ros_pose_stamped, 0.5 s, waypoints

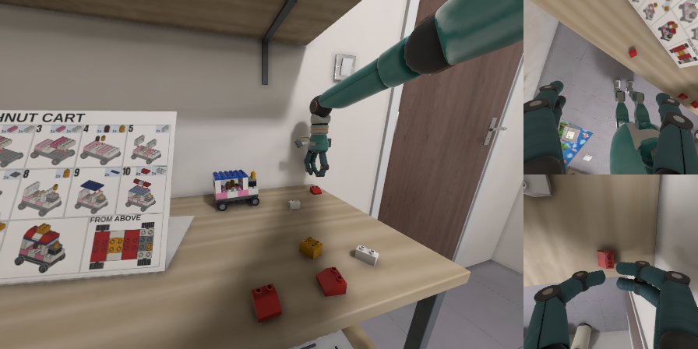R 460 -645 62, -1 0 -100, 83 -56 -1, 13, tips 0 -15 130, 12 15 131, -12 15 131. L 456 220 342, 0 0 -100, 0 -100 0, 126, tips 0 75 145, 12 -74 147, -12 -74 147. Base. Head -46 15. Camera 170 -67 237, 67 -69 -27, -72 -70 0
right_pose: {position: {x: 0.4596, y: -0.6452, z: 0.0625}, orientation: {x: -0.884, y: -0.468, z: 0.002, w: 0.004}}
right_gripper: {position: 0.0130}
right_thumb: {thumb_x: 0.0000, thumb_y: -0.0154, thumb_z: 0.1299}
right_index: {index_x: 0.0115, index_y: 0.0147, index_z: 0.1307}
right_middle: {middle_x: -0.0115, middle_y: 0.0147, middle_z: 0.1306}
left_pose: {position: {x: 0.4562, y: 0.2200, z: 0.3422}, orientation: {x: 1.000, y: 0.002, z: 0.002, w: 0.001}}
left_gripper: {position: 0.1261}
left_thumb: {thumb_x: 0.0000, thumb_y: 0.0751, thumb_z: 0.1454}
left_index: {index_x: 0.0115, index_y: -0.0740, index_z: 0.1465}
left_middle: {middle_x: -0.0115, middle_y: -0.0740, middle_z: 0.1465}
base: {forward: 0.0000, left: 0.0000, turn_left: 0.000}
head: {pan: -0.801, tilt: 0.268}

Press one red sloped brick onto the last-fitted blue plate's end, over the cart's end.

right_pose: {position: {x: 0.4594, y: -0.6433, z: 0.0355}, orientation: {x: -0.883, y: -0.470, z: 0.003, w: 0.003}}
right_gripper: {position: 0.0131}
right_thumb: {thumb_x: 0.0000, thumb_y: -0.0153, thumb_z: 0.1299}
right_index: {index_x: 0.0115, index_y: 0.0144, index_z: 0.1306}
right_middle: {middle_x: -0.0115, middle_y: 0.0145, middle_z: 0.1305}
left_pose: {position: {x: 0.4561, y: 0.2201, z: 0.3419}, orientation: {x: 1.000, y: 0.002, z: 0.001, w: 0.001}}
base: {forward: -0.0001, left: 0.0001, turn_left: 0.000}
head: {pan: -0.799, tilt: 0.269}
